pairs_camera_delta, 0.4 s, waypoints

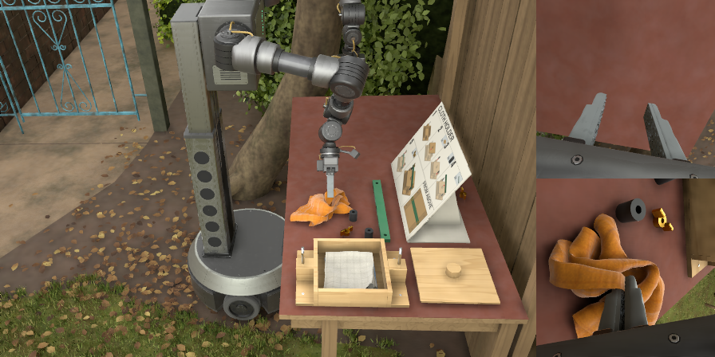R 208 52 1781, 0 100 -4, -7 -4 -100, 2. L 332 -388 2171, 5 80 60, -100 0 8, 45. Base. Camera 1968, -5 -80 -59

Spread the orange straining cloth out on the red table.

R: position x=-8 y=-43 z=+5 rotation rx=+6.0 ry=-4.4 rz=-0.8 grip=-1 | L: position x=+0 y=+0 z=+0 | base forward=+0 left=+0 turn_left=+0.0
